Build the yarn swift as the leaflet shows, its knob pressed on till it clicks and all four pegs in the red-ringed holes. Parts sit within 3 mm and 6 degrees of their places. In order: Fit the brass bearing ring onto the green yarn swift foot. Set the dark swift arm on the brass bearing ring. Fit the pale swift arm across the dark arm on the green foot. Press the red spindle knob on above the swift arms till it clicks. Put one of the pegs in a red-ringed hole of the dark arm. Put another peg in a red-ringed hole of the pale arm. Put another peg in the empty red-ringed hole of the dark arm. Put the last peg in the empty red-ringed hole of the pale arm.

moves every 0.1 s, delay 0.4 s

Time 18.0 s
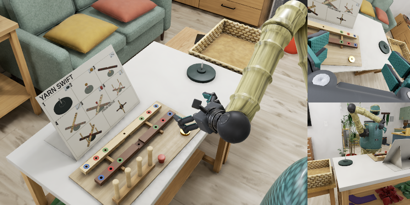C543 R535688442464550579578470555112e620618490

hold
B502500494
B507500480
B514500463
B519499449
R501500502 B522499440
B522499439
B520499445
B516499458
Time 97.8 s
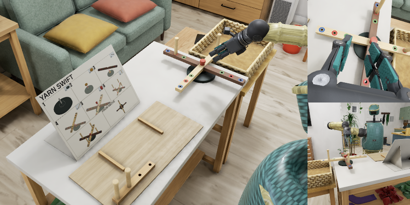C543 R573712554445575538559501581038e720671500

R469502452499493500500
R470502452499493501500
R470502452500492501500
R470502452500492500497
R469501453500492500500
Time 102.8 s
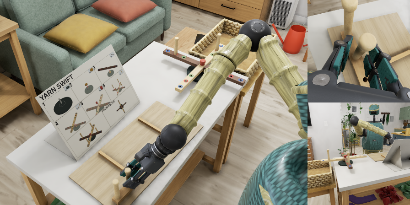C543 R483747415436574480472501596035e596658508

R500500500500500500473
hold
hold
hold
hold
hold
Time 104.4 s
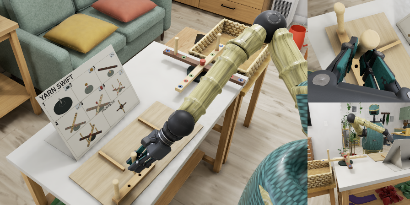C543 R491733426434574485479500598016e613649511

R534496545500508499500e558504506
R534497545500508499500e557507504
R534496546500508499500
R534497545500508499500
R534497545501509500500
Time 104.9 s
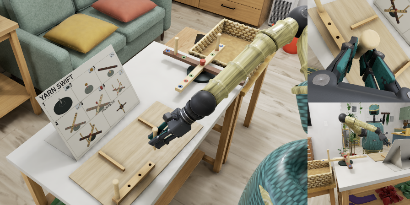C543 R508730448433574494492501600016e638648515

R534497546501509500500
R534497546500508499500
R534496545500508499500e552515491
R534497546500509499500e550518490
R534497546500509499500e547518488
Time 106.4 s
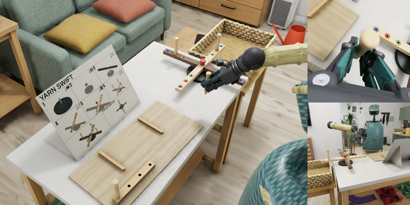C543 R566724523437574524537502593016e722673499

R533498544500508499500
R532498543501508500500
R527499537501507500500
R521501528500506499500
R514501519500504499500
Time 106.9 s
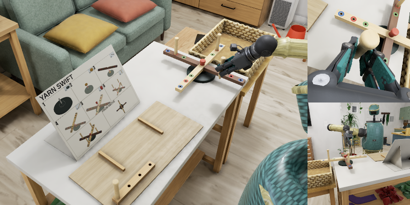C543 R585722548442574533551502586016e733681493

R508501512501503500500
R505501507
R502501503
R501501501
hold
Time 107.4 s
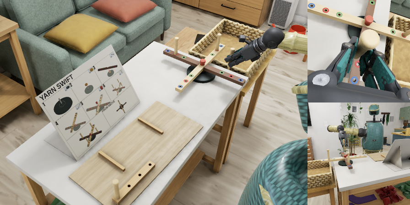C543 R595723562445574538558502581016e737685490

hold
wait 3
R498499499e498503502
hold
hold
hold
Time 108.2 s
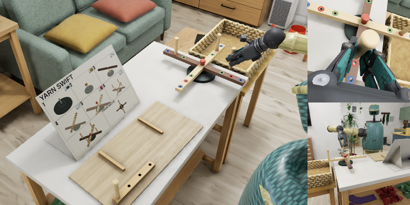C543 R596723563445574539559501581016e737685490

R504504498
R508510498500500499500
R509515498
R507516499
R504514499
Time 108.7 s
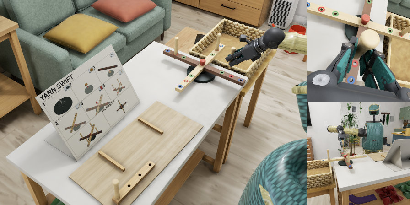C543 R596723563445574539559501581016e737687490

R501511499
R500511499
R499511500
R499511500501501500500
R499511499
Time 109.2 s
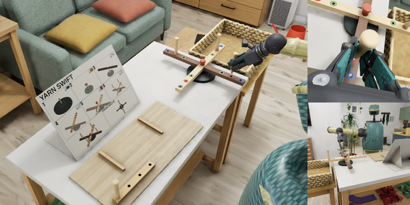C543 R599731562446574539559501581016e740690488

R500507499500500500500
hold
hold
hold
hold
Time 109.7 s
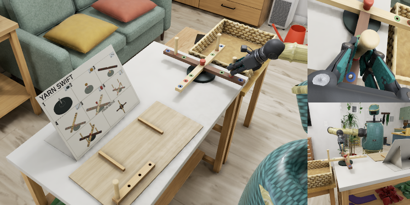C543 R599736562446574540559500580016e740691488

hold
R499502499
R499503499
R500503499
R500501499500500500522
hold
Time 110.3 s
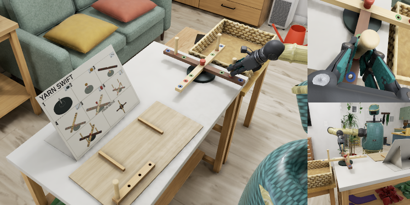C543 R599737562446574539559501581016e740691488

hold
hold
R500498499
R505490496
R511481491
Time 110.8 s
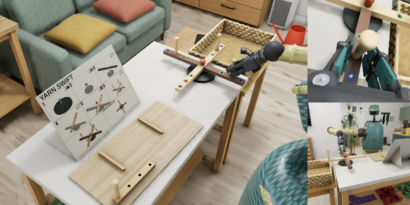C543 R599738562446574539559501581038e740691488

R517470487
R520463483
R521458478500499500500
R518456472500498499500
R511457466500497499500
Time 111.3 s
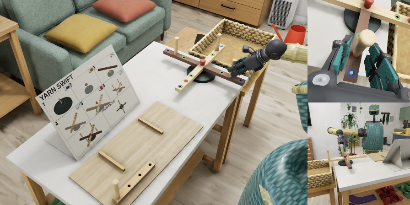C543 R603733560446574539559501581038e744694484

R502460461500496500500
R491467456500494500500
R481474453499492500500
R472482453499492500500
R467488453500492500500
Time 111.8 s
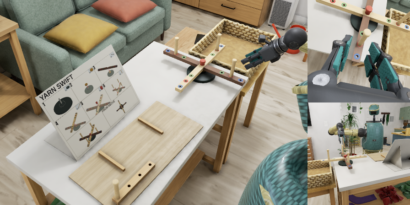C543 R612711545445574538557500582038e750700477

R463494455500491500500
R461498457500491500500
R458501458499491500500
R457503458499491500500
R457504459500491501500e471467520
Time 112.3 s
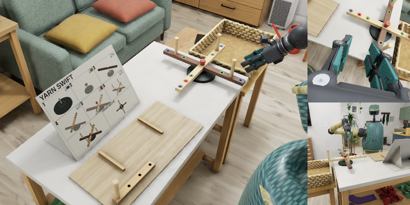C543 R599700521440574531545500589038e746691481

R458504459500491501500e468467520
R458504460500492501500e464465520
R457504460499492501500e459464520
R456504459499493501500
R457505459500493501500
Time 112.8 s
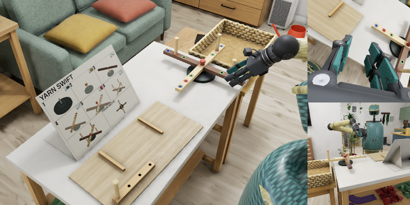C543 R577701499436574521531500595038e732672491

R458505459500493500500
R458504460500493500497
R457504460500494501500e441469513
R457504460499494501500
R457505460499494501500
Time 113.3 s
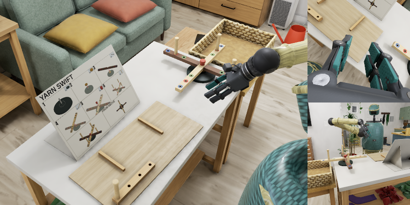C543 R557704480434574514520500598038e713656499

R457504460500494501500
R457504459500495501500
R457504459500495501500e433483499
R457505459499496501500e433487498
R458505460499496501500e433488493
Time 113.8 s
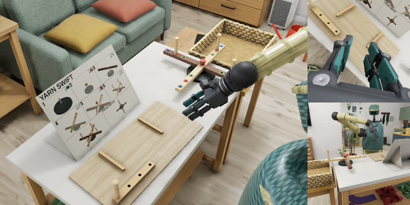C543 R533706457433574506508500600035e673635505

R457504460500496501500e434490491
R457505459500496500500
R457507460500496500500
R458507460499496501500
R458509459499496501500
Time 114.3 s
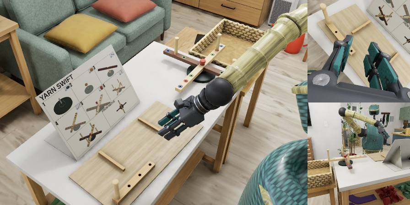C543 R510709436432573501501500600035e638626502

R459511460500496501500
R462514464500496501500
R468516469
R479517479499498501500
R488515489
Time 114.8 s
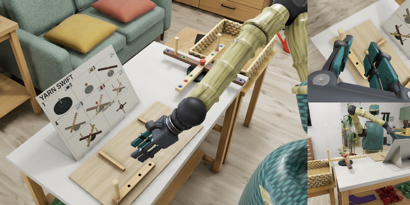C543 R488713415433574496494500600035e605625492

R495509496
hold
R500500499
hold
hold
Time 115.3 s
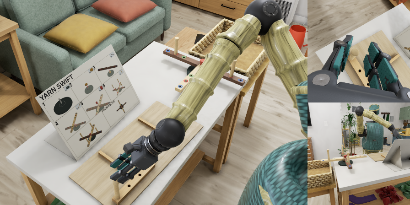C543 R476721403432573493491500600035e590630488

hold
R500500500
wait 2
R497508500
R494516499
R494526499
R496533499
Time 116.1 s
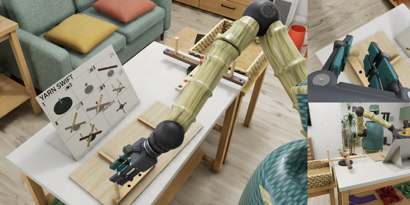C543 R476721403432573493490500600035e590630488

R498536499
R499535499
R500530500
R501524500
R501517499
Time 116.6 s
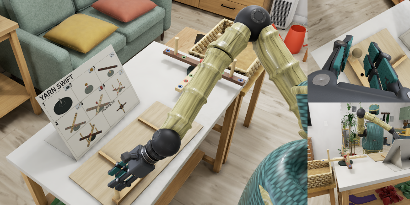C543 R474733403432573493490500600035e582640490

R500513499
R500507500
hold
hold
hold
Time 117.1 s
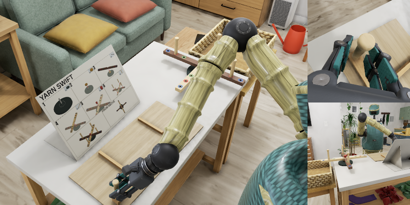C543 R473746403432573493490501600035e577649493

R500500500500500500473
hold
hold
hold
R500498500
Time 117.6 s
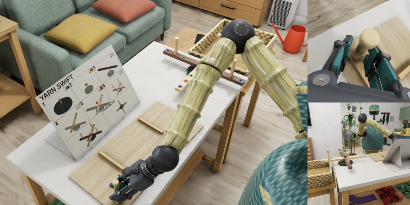C543 R473748403432573493490500600035e576650493

R500489500
R501478502
R505471511500501500500
R510469523500502500500
R516475536500504500500
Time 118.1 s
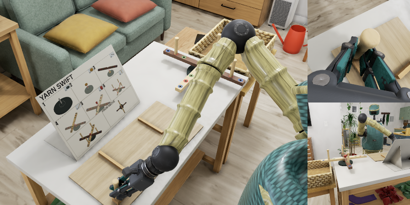C543 R473747403432573493490500600016e576650493

R520483544500505500500
R521490548500505500500
R522493549500505499500
R522494549500506499500
R522495549500506499500
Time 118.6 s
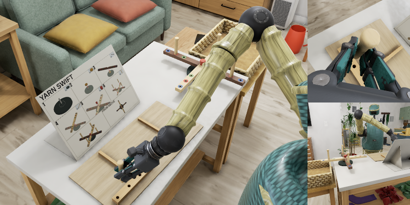C543 R479733414432573496495500600016e590639495

R522496549500505500500
R522496550501505500500
R522495550501506500500
R522496549500506499500
R522496549500506499500
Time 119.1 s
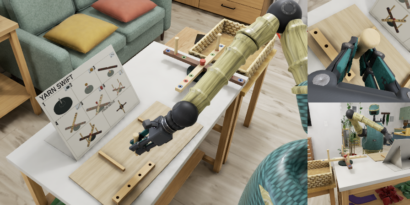C543 R492730444432573503505501600016e620637506

R521496549500506500500
R521496549500505500500e541506504
R522496550500505499500e540506503
R522496549501506499500
R522496549501506500500
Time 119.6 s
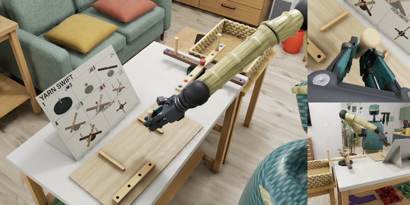C543 R504727470432573510515501599016e644638510

R521496549500506500500
R522496549500505500500
R522496549500505499500
R522496549500506499500
R521496549500506500500
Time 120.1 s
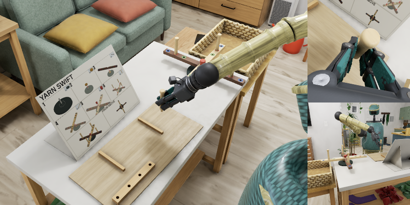C543 R516725497434573516525501597016e665642511

R522496549501506500500
R522496550501506500500e523512499
R522497549500506500500e521513499
R520498546500505499500e518512500
R518498542501504499500e514510500
